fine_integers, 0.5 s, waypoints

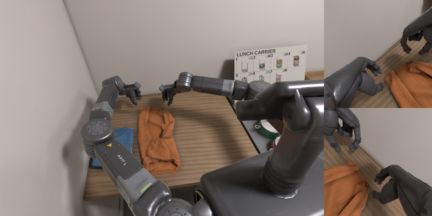R 669 23 78, 2 14 -99, 100 8 3, 25, tips 15 27 124, 23 67 125, 6 66 125, -10 40 66, -22 39 59. L 709 182 98, -6 -18 -98, -88 48 -4, 26, tips 15 -26 124, 24 -67 125, 6 -68 125, -10 -40 66, -22 -39 59. Base. Camera -56 268 764, 69 -20 -69, -32 -95 -4
66859,2315,7782,-20694,-22492,-1822,2468,1498,2678,12404,2331,6654,12507,638,6639,12509,-1002,4004,6563,-2172,3868,5934,70934,18240,9829,15276,-25732,1935,2607,1498,-2628,12439,2391,-6717,12543,628,-6753,12507,-1007,-4010,6618,-2160,-3893,5925,0,0,0

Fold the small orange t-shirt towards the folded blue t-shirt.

66974,2911,7404,-21223,-22042,-2123,3479,1498,2178,12404,2331,7154,12507,638,7239,12509,-1009,4011,6575,-2151,3866,5937,71204,17395,9200,14566,-26308,1968,2886,1498,-2428,12439,2391,-6917,12543,628,-6853,12507,-1018,-4019,6565,-2137,-3895,5928,-1,0,-1
